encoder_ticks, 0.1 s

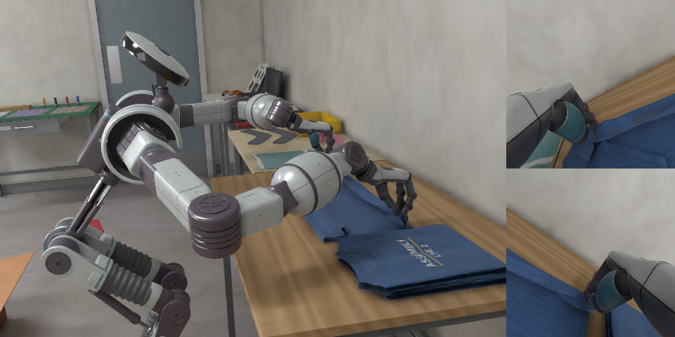R joints 88 71 -47 109 -132 52 -140, 823 -426 68, 31 1 -95, 95 2 31, 0, tips 21 48 154, 29 63 155, 6 60 154. L joints 122 37 -82 121 32 -95 87, 769 43 121, 33 5 -94, -93 -14 -33, 0, tips 21 -47 154, 30 -64 155, 6 -60 154. Torso joints 269. Base. Camera 153 -1670 608, 18 94 -28, 98 -20 -5
3044,2860,1509,3285,550,2638,456,0,21,48,154,29,63,155,6,60,154,3433,2469,1110,3429,2415,963,3034,0,21,-47,154,30,-64,155,6,-60,154,269,0,0,2048

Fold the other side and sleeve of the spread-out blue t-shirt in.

3021,2881,1513,3303,527,2594,474,0,23,64,148,29,51,150,6,55,152,3425,2463,1089,3463,2374,915,3082,0,23,-65,148,29,-52,151,6,-56,152,268,0,0,2048
